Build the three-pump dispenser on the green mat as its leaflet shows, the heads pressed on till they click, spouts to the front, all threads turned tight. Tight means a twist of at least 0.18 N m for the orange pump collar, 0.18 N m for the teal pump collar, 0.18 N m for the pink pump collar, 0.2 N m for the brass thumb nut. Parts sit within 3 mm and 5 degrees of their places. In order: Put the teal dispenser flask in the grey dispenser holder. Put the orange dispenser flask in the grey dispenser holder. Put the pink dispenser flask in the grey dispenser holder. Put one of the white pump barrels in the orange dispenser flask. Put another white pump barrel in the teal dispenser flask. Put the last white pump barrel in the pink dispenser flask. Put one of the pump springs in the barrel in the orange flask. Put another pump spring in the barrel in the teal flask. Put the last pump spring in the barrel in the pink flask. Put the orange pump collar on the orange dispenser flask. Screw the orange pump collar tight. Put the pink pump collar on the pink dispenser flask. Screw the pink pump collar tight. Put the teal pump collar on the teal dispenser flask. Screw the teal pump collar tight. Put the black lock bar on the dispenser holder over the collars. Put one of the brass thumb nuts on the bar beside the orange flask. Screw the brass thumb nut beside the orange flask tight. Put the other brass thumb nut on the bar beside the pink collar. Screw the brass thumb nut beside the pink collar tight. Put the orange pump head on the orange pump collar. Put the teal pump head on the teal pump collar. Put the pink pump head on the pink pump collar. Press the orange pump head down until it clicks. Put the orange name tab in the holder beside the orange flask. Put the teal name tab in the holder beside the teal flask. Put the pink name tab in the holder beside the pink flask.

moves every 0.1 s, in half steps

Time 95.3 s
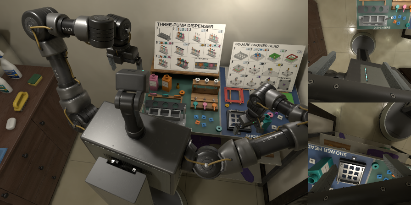C554 R601763390500600500405500469110e624669340 L461671410500600500592500462110e397613416

R538488523500516500460 L482520517500482500500e472504491
R558482539500524500460 L471528526500472500500e462508494
R572480547500530500460 L463534532500466500500e458516509
R579482552500534500460 L464538535500462500500e462522521
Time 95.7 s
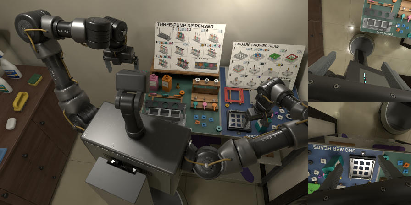C554 R611760396500600500402500482084e623668342 L457675414500600500597500477110e390615416

R585486556500536500473 L462542537500460500500
R588494556500536500500 L462542537500460500500
R583506552501534498500 L461540536500462500500
R571520546501530498500 L461540536500462500500e465524514
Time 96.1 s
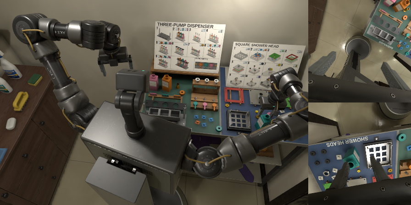C554 R629758407499600500400499509050e621669351 L449684422500600500600500506110e382621422

R555532534501526498500e494538545 L461542536502462501500e464518501
R531538518501520498500 L459542534502462501500e466522505
R515536506501514498500 L459542534500462500500e466530515
R505518504 L460544537500462500500e466534519
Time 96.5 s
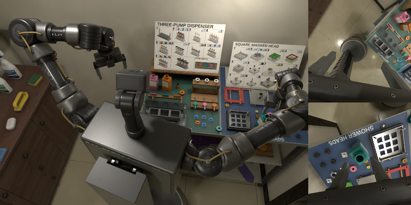C554 R640766414499600500404499527050e620676358 L439695431500600500593500538110e375627424

L458544539500460500500e468532516
L456546539500460500500e469524504
L456546539502462501500e468524503
L456546539502462501500e470532510
